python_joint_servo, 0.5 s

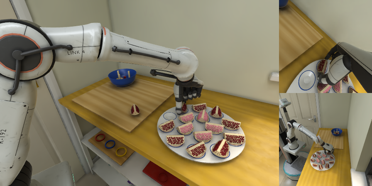R joints 3 23 88 18 48 -64, 733 57 40, -1 0 -100, 86 50 -1, 47, tips 22 19 177, 22 113 178, 9 62 103, -14 57 89, -31 56 79. Torso joints 333. Base. Camera 282 -365 452, 41 77 -48, 86 -51 -9
arm.servo_j([0.051, 0.398, 1.542, 0.307, 0.834, -1.113])
arm.gripper.move(0.047)
arm.move_thumb(0.022, 0.019, 0.177)
arm.move_index(0.022, 0.113, 0.178)
arm.move_middle(0.009, 0.062, 0.103)
arm.move_ring(-0.014, 0.057, 0.089)
arm.move_little(-0.031, 0.056, 0.079)
torso.move(0.333)
base.move(0.000, 0.000, 0.000)

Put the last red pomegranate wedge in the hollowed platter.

arm.servo_j([0.038, 0.306, 1.559, 0.275, 0.959, -1.194])
arm.gripper.move(0.048)
arm.move_index(0.022, 0.114, 0.178)
arm.move_middle(0.009, 0.062, 0.104)
arm.move_ring(-0.014, 0.057, 0.094)
arm.move_little(-0.030, 0.056, 0.084)
